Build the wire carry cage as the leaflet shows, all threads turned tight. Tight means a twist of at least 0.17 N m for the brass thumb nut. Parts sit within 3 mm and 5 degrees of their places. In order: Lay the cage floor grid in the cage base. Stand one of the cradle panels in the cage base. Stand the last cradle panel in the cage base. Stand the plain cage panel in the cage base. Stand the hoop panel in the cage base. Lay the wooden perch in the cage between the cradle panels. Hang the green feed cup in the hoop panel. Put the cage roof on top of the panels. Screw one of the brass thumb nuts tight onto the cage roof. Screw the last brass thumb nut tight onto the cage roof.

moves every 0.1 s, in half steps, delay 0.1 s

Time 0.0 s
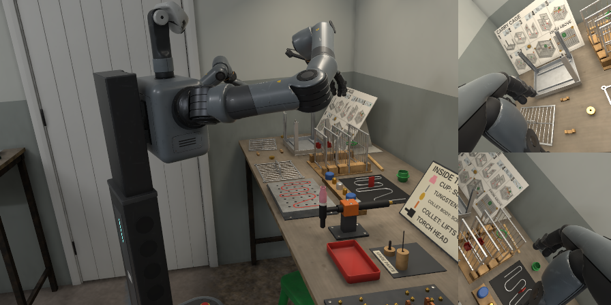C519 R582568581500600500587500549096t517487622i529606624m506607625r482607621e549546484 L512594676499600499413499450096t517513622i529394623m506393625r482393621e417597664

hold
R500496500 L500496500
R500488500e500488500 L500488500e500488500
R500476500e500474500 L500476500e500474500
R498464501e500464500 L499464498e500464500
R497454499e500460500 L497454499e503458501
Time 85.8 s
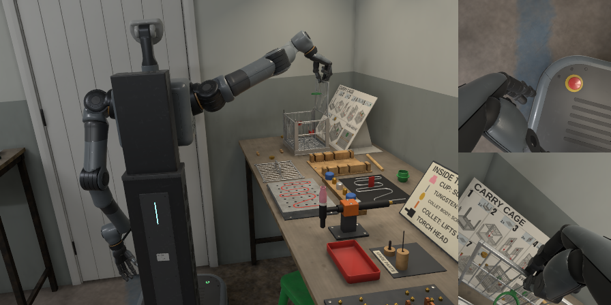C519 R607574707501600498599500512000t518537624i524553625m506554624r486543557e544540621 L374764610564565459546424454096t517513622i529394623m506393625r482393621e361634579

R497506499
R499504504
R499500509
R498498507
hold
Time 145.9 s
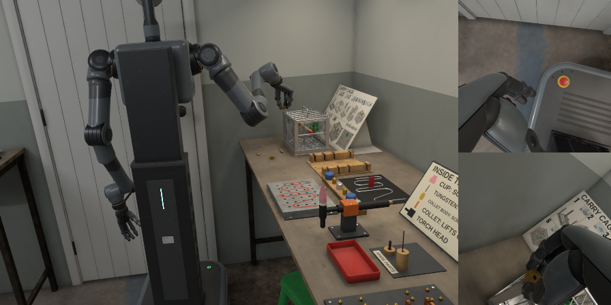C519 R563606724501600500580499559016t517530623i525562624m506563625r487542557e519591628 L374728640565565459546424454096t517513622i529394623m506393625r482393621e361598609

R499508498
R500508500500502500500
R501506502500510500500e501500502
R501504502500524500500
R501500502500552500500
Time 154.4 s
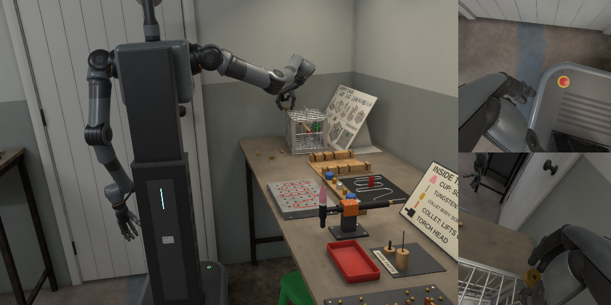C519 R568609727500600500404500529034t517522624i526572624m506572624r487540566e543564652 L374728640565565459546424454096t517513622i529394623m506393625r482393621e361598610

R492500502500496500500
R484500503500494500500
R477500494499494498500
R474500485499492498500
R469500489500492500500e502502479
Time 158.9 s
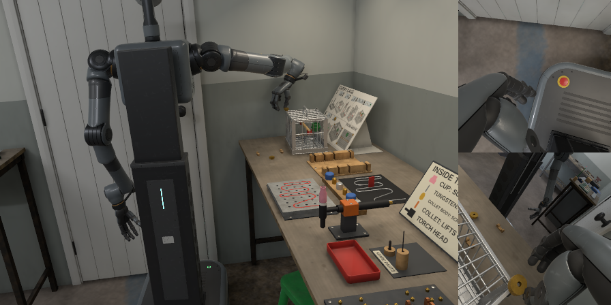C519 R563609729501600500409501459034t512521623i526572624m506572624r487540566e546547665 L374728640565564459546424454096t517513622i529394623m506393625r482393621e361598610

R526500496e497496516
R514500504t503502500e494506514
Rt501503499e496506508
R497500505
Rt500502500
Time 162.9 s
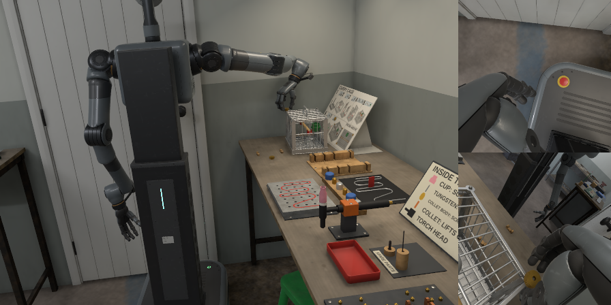C519 R568609727500600501410500457033t516522623i526572624m506572624r487540566e545547668 L374728640565565459546424454096t517513622i529394623m506393625r482393621e361598609

hold
hold
R499500498500502500500t500502500i500498500m500497500
R499500498500504500500t500507500i499493500m500492500
R500500500500504500500t500505500i499495500m500495500
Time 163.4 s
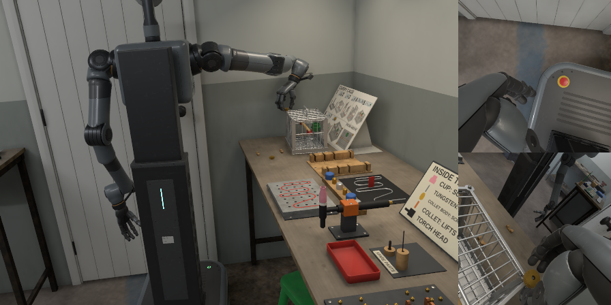C519 R568609728500600500409500458031t516523623i526571624m506570625r487540566e545547667 L374728640565565459546424454096t517513622i529394623m506393625r482393621e361598609

R500500500500512500500t501508499m500497499r500500499
R500500500500548500500t500500501m500498500r500500501
R499500498500586500500i500496500m500496500e522476435
R501500496500606500500t500497500r500500501
R501498496502608499500i500496500m500501500
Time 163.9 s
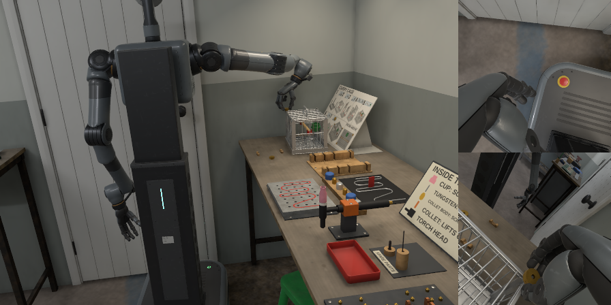C519 R568609728501600500400501501021t516527624i525565624m506564625r487540567e549542655 L374728640565565459546424454096t517513622i529394623m506393625r482393621e361598610

R501498497503600501500t501511498i500497499m500495498r500500499e516422417
R502498499503590501500t502524493i499491497m500488495r500500497e505396448
R503498503502570499500t504533487i499486495m500482492
R501498504500536500500i499486495m500481492r500500497
R503498503t502526489m500482492r500500497
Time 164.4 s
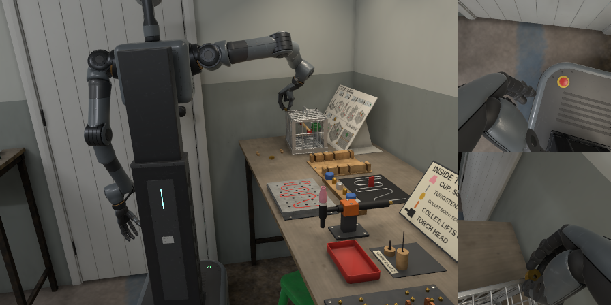C519 R567609727501600500430501571014t518534622i525562624m506566625r487540564e550522643 L374728640565565459546424454096t517513622i529394623m506393625r482393621e361598610

R505500503502502499500t502524491i499488496m500483493r500500497
R505498503t502522491i499490496m500484493r500500497
Rt501520493i499491497m500486494r500500497
Rt501518493i499492497
Rt501510497i500496499m500492498
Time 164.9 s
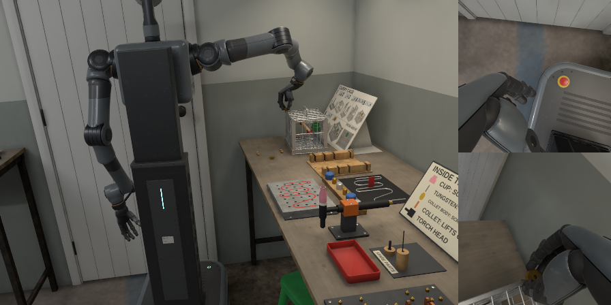C519 R567609727501600500431500572015t517533623i525562624m506566625r487541559e550521643 L374728640565565459546424454096t517513622i529394623m506393625r482393621e361598610

R505496503500498500500t500501500i500499500m500499500r500500501
R504496501500480500500t500499500i500501500m500501500r500500502
R504498501500446500500t500499500m500501500
R505500503500420500500t500499499i500501499m500502499
R503502501500408500500t500498499i500501499m500502499
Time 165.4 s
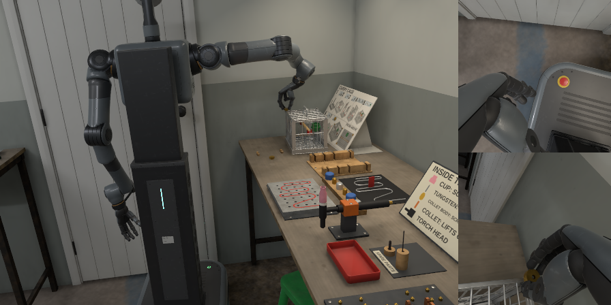C519 R568608727500600501410500544020t518531623i525566624m506568626r487541561e551535647 L374728640565565459546424454096t517513622i529394623m506393625r482393621e361598610

R500502500499404498500t500498500m500502499
R498500501499404498500m500501500
R498498501497414499500m500499500
R498498501497450499500t499498500r500500502
Ri500501501r500500503
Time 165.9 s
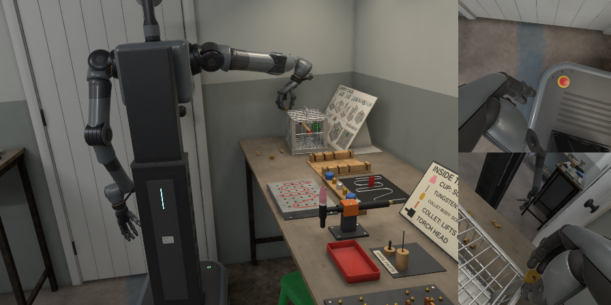C519 R568608728500600501404500473023t518528623i525566624m506569625r487541561e547546663 L374728640565565459546424454096t517513622i529394623m506393625r482393621e361598610

R501500497500498500500t499498501
Rr500500502
Rr500500502
R499500503t500503500i500497500m500496500r500500503
R497502505500502500500t500506500i500495500m500495500
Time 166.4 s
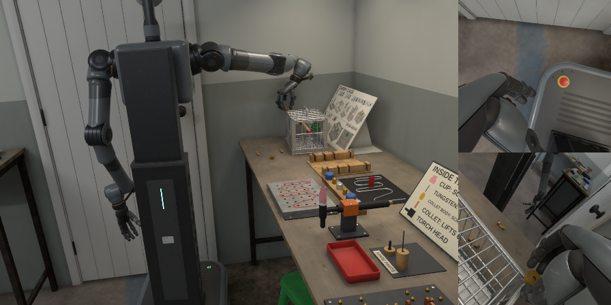C519 R568608727500600501404501471024t517527624i525567625m506568625r487540566e546546665 L374728640565565459546424454096t517513622i529394623m506393625r482393621e361598610

R497504505500504500500m500494500
R499502503500506500500t500499500i500495500m500494500
R500502500500506500500t501509498i500496499m500496498r500500499
R501502502500504500500t502523492i499490496m500491495r500500497
R501502502500504500500t504534486i499485494m500486493
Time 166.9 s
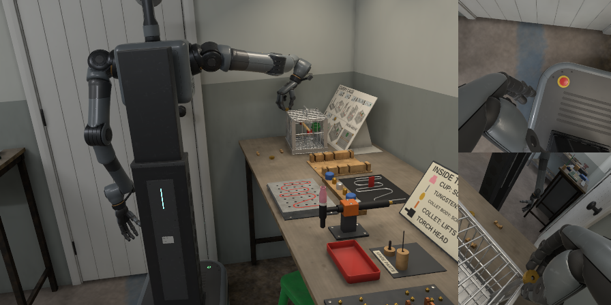C519 R568609728500600500403501474017t517529624i525563625m506563625r487541566e546547665 L374728640565565459546424454096t517513622i529394623m506393625r482393621e361598610

Rt504534485i499484494m500485493r500500497
Ri499483494m500485493r500500497
Rr500500497
Rt504529488i499486495m500487494r500500497
R498500501500510500500t504528489r500500497
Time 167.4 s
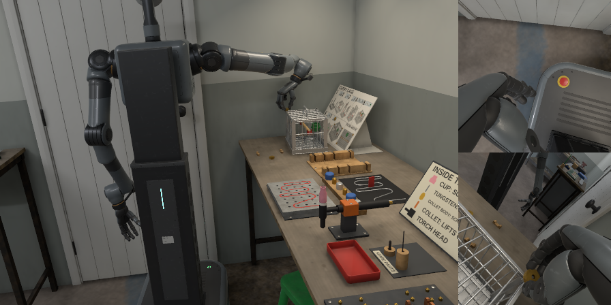C519 R568609728500600500403500476015t516531623i525563624m506563624r487541561e546547664 L374728640564565459546424454096t517513622i529394623m506393625r482393621e361598610

R498500501500544500500t505531487i499484495m500486494e513484467
R498500501500574500500t505533486i499483494m500485493r500501497
R498500501500586500500t504532486
R499500503502588499500t503525490i499487495m500489495e517444421
R501500502502588499500t503526490m500488495r500501499 Le499500498
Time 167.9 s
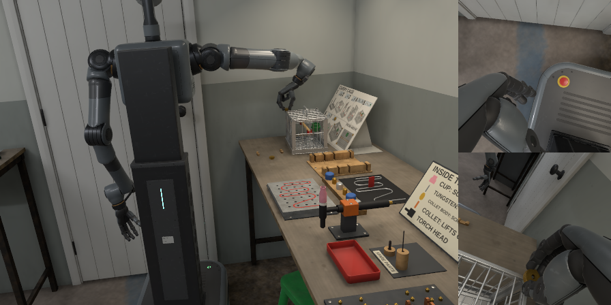C519 R568609728501600500404501530015t517531623i525563625m506563624r487542557e550542653 L374728640565565459546424454096t517513622i529394623m506393625r482393621e361598610

R501500502502584499500t504529488i499485494m500487494
R499500503503574501500t504533486i499483494m500485493e492396480
R497500505503566501500r500501500e477380522
R497502505500550500500t505531487i499484495m500486494
R499502504499526498500t506532486
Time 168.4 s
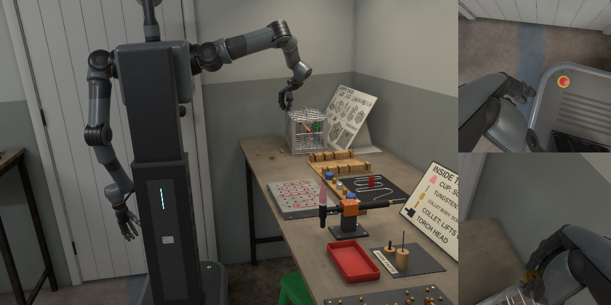C519 R567609728500600500449500586015t515531623i525562624m506563624r486543556e547511647 L374728640565565459546424454096t517513622i529394623m506393625r482393621e361598609

Rt506534485i499484494m500485493
hold
Rt507534485i499485494
R501500502t504520494i499491497m500492497
R502500499500496500500t500502500i500499500m500499500
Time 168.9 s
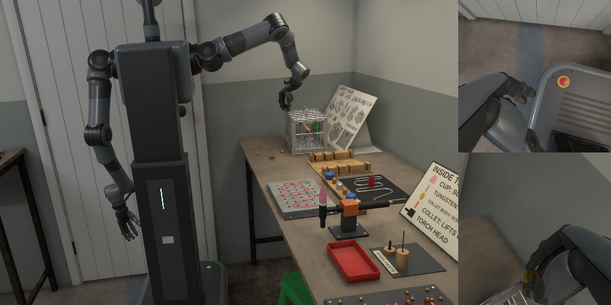C519 R567609728501600500452500588015t515530623i525562624m506563624r486543556e546508649 L374728640565565459546424454096t517513622i529394623m506393625r482393621e361598609

R502500499t500499500i500501500m500501500
R501500497500496500500t500499500i500501500m500501500
R501498497502474499500t500499500i500502500m500502500e516536483
R502498499502434499500t500498500i500502500m500503500e530596474
R504502499500406500500t500497499i500504499m500504499
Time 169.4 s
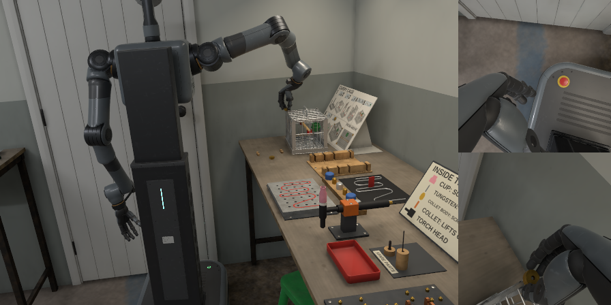C519 R567608728501600501438500579021t515527624i525564625m506565625r486543556e548511647 L374728640565565459546424454096t517513622i529394623m506393625r482393621e361598609

R506504498498396501500t500497499i500503500m500502500
R503504501497394499500r500499502
R497502503497392499500m500499500e482572589
R496498501497392499500
R498496501499394498500t501501500r500499503
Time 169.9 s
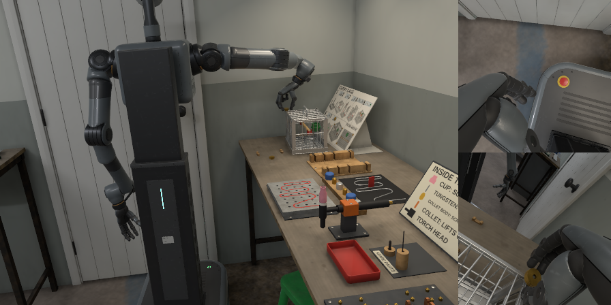C519 R568609728500600501401500484027t515524623i525568625m506568624r487542558e548543662 L374728640564565459546424454096t517513622i529394623m506393625r482393621e361598609

R502498499497414499500r500499505
R502500499497454499500r500499505
Rr500499505
Rm500501500
hold
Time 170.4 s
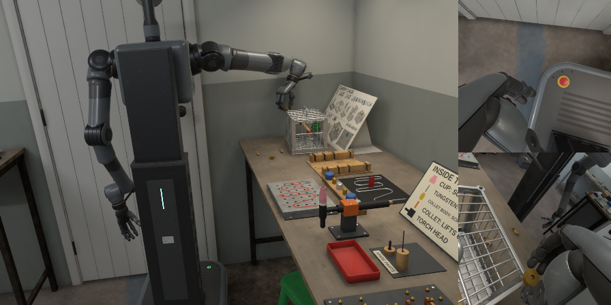C519 R568609728501600500415501447026t516525623i525568625m506568624r487540565e545546670 L374728640565565459546424454096t517513622i529394623m506393625r482393621e361598609

Rr500500501
Ri500498500m500498500r500500501
R500500500500502500500t501504500i500495500m500496500
R501500502500504500500m500496500
R501500502500504500500i500495500m500496500
R500500500500504500500t500503501i500499500m500496501
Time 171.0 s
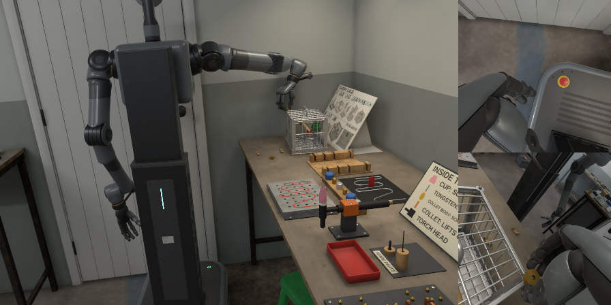C519 R568609728501600500414501448020t517528623i525564625m506565624r487540567e545546670 L374728640565565459546424454096t517513622i529394623m506393625r482393621e361598609

R500500500500506500500t500503499i500497499m500498499
Rt502516495i499491497m500493496r500500498
R501502502501502502500t503523492i499487496m500490495r500500497
Ri499488496r500500497
R500500500t503524491i499487495m500489495r500500497
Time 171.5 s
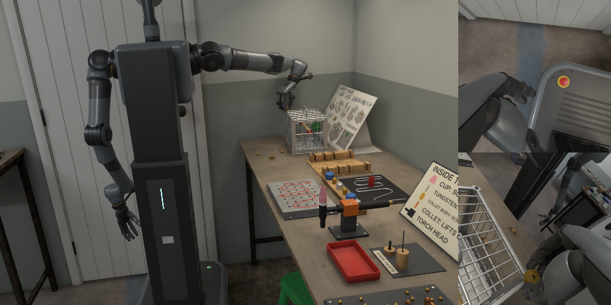C519 R568609728500600500413500451016t516530623i525563625m506563624r487540564e545546669 L374728640565565459546424454096t517513622i529394623m506393625r482393621e361598609

Rt504527489i499485494m500487494r500500497
R500500500499504498500t505530488i499484494m500486494r500500497
R498500501499522498500r500500497
R498500501500544500500
R499500503503556501500r500501497
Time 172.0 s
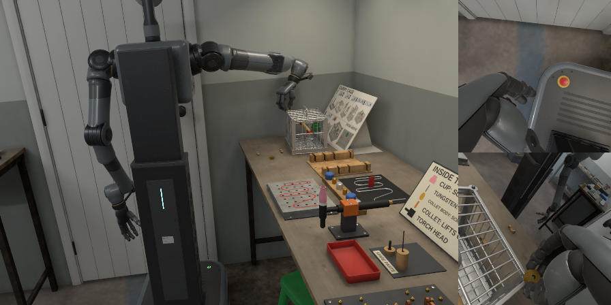C519 R568609728501600500408501461015t515531623i525562624m506563624r487540560e546546667 L374728640565565459546424454096t517513622i529394623m506393625r482393621e361598609

R499500503503554501500e515480462
R499500503500536500500
Rt508530487m500485493r500501499
hold
hold
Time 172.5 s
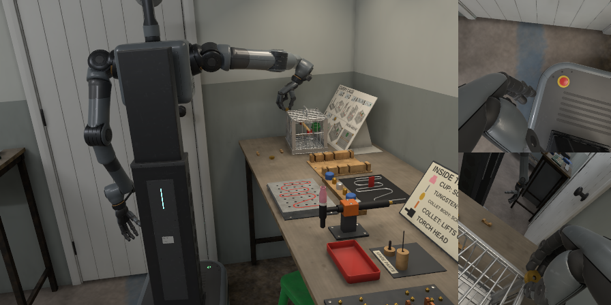C519 R568609727501600500400501492015t515531623i525561624m506564624r487542557e548543661 L374728640565565459546424454096t517513622i529394623m506393625r482393621e361598609

R501498502t505524491i499488496m500487494
R500498500502496499500t501509497i500495498m500495498
R501498502500494500500t499499500i500501500m500499500
R501498502500492500500t499499500i500501500m500501500
R501500502500472500500t500499500i500502500m500501500
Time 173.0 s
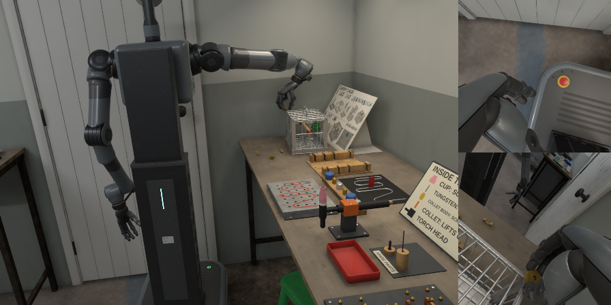C519 R568609727500600500400501490017t516530623i525562624m506565624r487542557e548543661 L374728640565565459546424454096t517513622i529394623m506393625r482393621e361598609

R501500502500450500500t500499500i500502500m500502500
R499500503500442500500t500498500i500502500m500502500
R499500503499444498500t500498500
R500500500499464498500m500500499
R501498497500486500500i500501500r500499503
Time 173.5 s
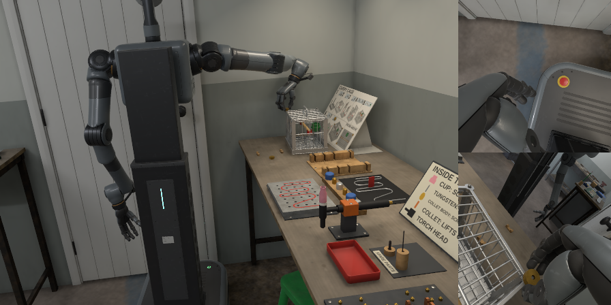C519 R568609728501600501414501449023t516526623i525565624m506568625r487542557e545546669 L374728640565565459546424454096t517513622i529394623m506393625r482393621e361598609

Ri500501500
Rm500501500r500499505
Rt501502501i500498500m500499501r500499508
R497502505500502500500t501504501i500496500m500497501
R495502506500504500500m500496500
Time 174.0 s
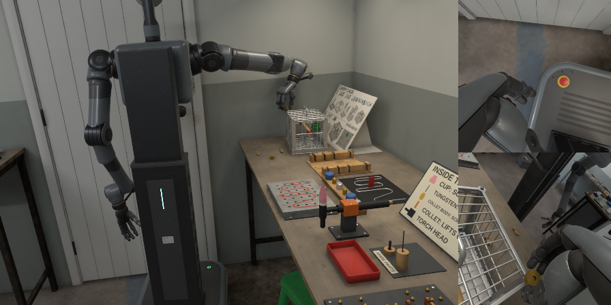C519 R568609727500600501415501447024t516526623i525566624m506567624r487540563e545546669 L374728640565565459546424454096t517513622i529394623m506393625r482393621e361598609

R499500503500504500500t501505500i500501500m500495500
R501500502500504500500t500500499m500495500
R500500500500506500500t500502499i500499500m500500499
R500500500t501515496i499492498m500494497r500500498
R500500500500502500500t503525492i499487496m500490495r500500497
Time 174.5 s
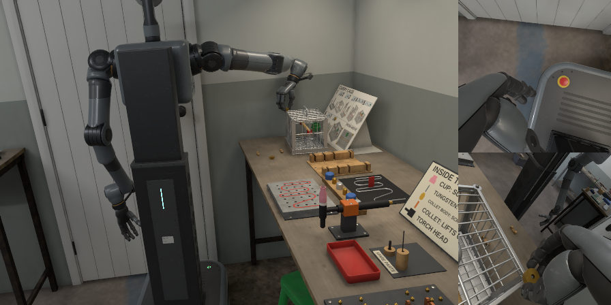C519 R568609728500600501413501451019t517529623i525565625m506564624r487540567e545546669 L374728640565565459546424454096t517513622i529394623m506393625r482393621e361598609

Rt503526491i499487496m500489495r500500497
Rt503524491r500500497
Rr500500497
R500498500500506500500r500500497
R499500498500540500500t503527490i499486496m500488495r500500497
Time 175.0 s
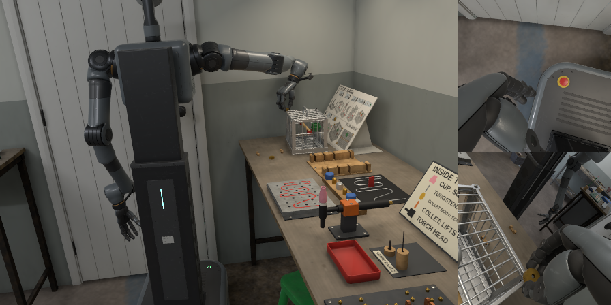C519 R568609728500600501412501452015t517531623i525564624m506563624r487540562e545546669 L374728640565565459546424454096t517513622i529394623m506393625r482393621e361598609

R499500498500568500500t503525490r500500497
R497498499500550500500t505526490
R498500501500520500500t508530488i499486495m500485494r500501498
R499500503t509533485i499485494m500483492
Rt510533485r500501499
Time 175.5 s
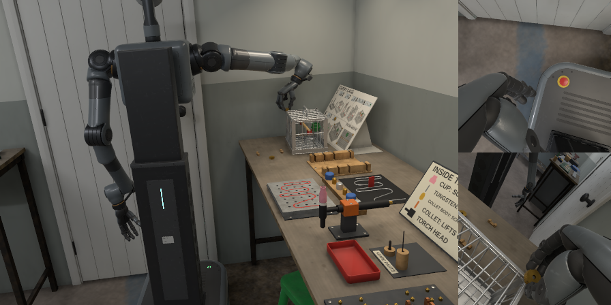C519 R568609728501600500401501484015t513531623i525562624m506564624r487541558e547545663 L374728640564565459546425454096t517513622i529394623m506393625r482393621e361598609

Rt508526491i499489496m500487495
R500498500500498500500t502509498i500496499m500496499
R499496498500496500500t500499500i500501500m500501500
R499498498500496500500t500499500i500501500m500501500
R500498500500490500500t500499500i500502500m500502500
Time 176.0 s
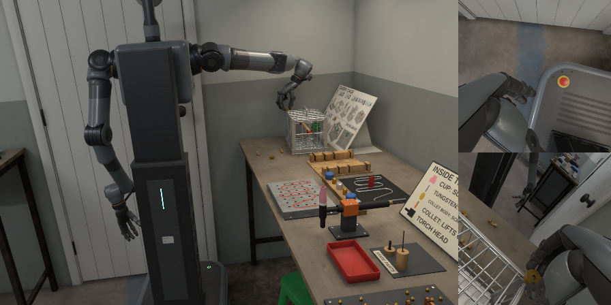C519 R568609728501600500402501482019t512529623i525563625m506565625r487542557e547544663 L374728640565565459546424454096t517513622i529394623m506393625r482393621e361598609

R500498500500456500500t500499500i500502500m500502500
R500500500500428500500t500497500i500504500m500504500e483508545
R499500503500446500500t500497499i500503500
Rm500500499
Rt502499500m500499500r500499504
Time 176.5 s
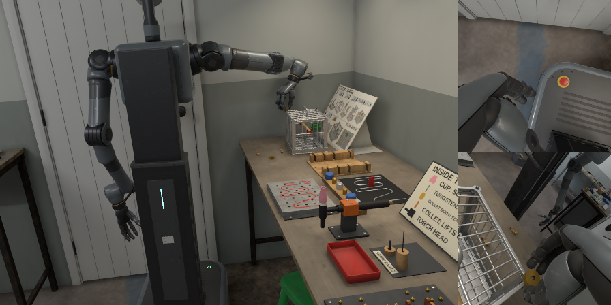C519 R568609728500600501414500448025t512526623i525567625m506569625r487542557e545546669 L374728640565565459546424454096t517513622i529394623m506393625r482393621e361598610

Rt503500501r500499505
Rt503500501r500499506
Rt502500500r500499505
R499500503t502506500i500495500m500495500r500500505
R499500504500502500500t501505500r500500503
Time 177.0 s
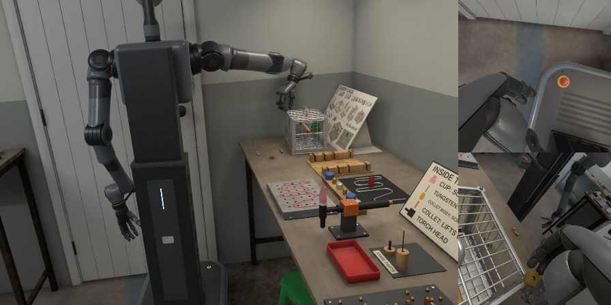C519 R568609728500600500415501447025t516525623i525568625m506568625r487540565e545546670 L374728640565565459546424454096t517513622i529394623m506393625r482393621e361598610

R499502503500504500500t501505500i500495500m500494500
R500502500500506500500t501501500i500499500m500499500
Rt501513496i499493498m500494497r500500498
R501500502500504500500t503526490i499487495m500488494r500500497
R501500502500504500500t504534485i499483493m500484492r500500497
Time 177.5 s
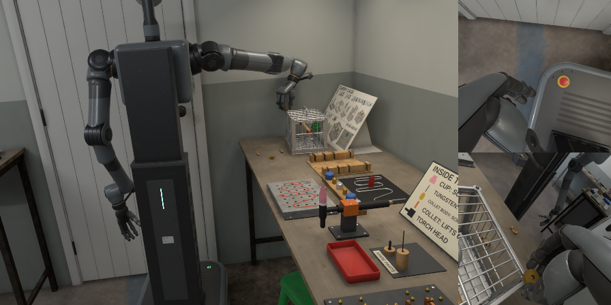C519 R568609728500600500413501450017t517530623i525564625m506563625r487540566e545546670 L374728640565565459546424454096t517513622i529394623m506393625r482393621e361598610

Rt504532486r500500497
Ri499482494m500484493r500500497
Rr500500497
Rr500500497
hold
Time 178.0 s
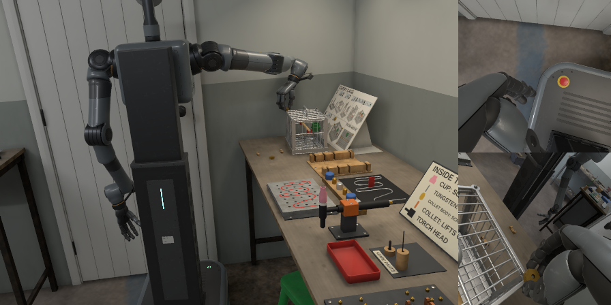C519 R568609728500600500412500452015t517531623i525564625m506562624r487540561e545546670 L374728640565565459546424454096t517513622i529394623m506393625r482393621e361598610

R500500500500506500500r500501497
R498500501500538500500
R498500501500568500500
R498500501500552500500t504531486r500501499
hold
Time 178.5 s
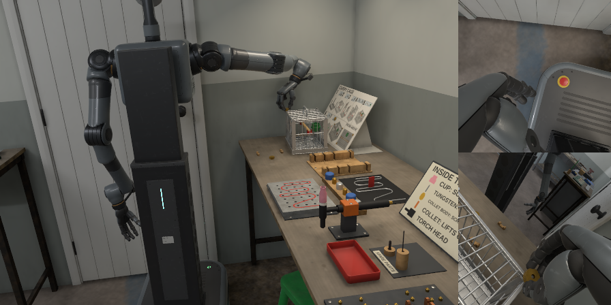C519 R568609728500600500402500481015t516531623i525563625m506563624r487541557e547545663 L374728640565565459546424454096t517513622i529394623m506393625r482393621e361598610

hold
hold
R500498500502498499500t503517495i499491497m500492497
R501498497502496499500t500501500i500499500m500499500
R501498497500494500500t500499500i500501500m500501500
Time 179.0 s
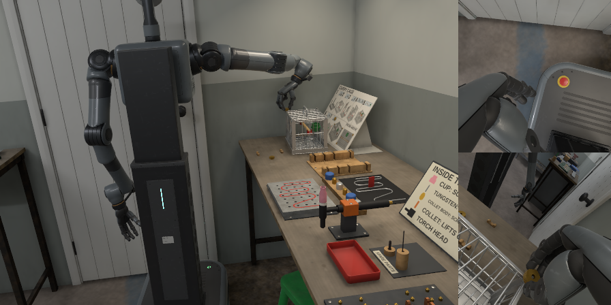C519 R568609728500600500401500484016t515531623i525563625m506563625r487542557e547544663 L374728640565565459546424454096t517513622i529394623m506393625r482393621e361598610

R499500498500488500500t500499500i500502500m500501500
R500500500500456500500t500499499m500502499
R500500500500428500500t500498500i500502500m500502500
R498500501499448498500t500497500i500503500m500503500
R498500501499480498500i500502500
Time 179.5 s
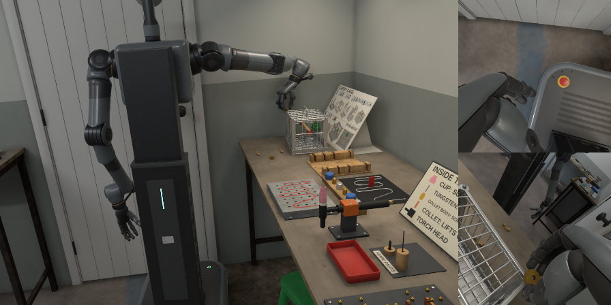C519 R568609728500600501413500450022t515527623i525566625m506566625r487542557e545546669 L374728640565565459547424454096t517513622i529394623m506393625r482393621e361598610

Rt501498500r500499504
Rt501499500r500499505
Rt501500500r500499505
Rr500499505
R499500503r500499505
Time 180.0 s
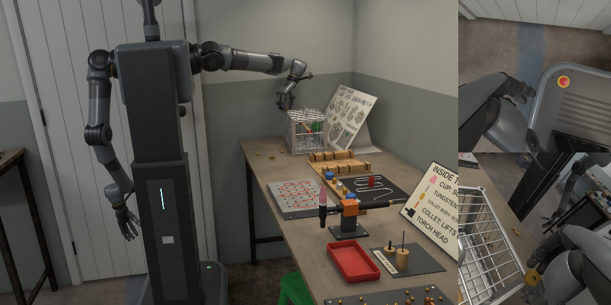C519 R568609728501600501415501447026t516525623i525568625m506568625r487541562e545547669 L374728640565565459546424454096t517513622i529394623m506393625r482393621e361598610

hold
hold
hold
R499502503500502500500t501504501i500495500m500494500
R499502503500504500500
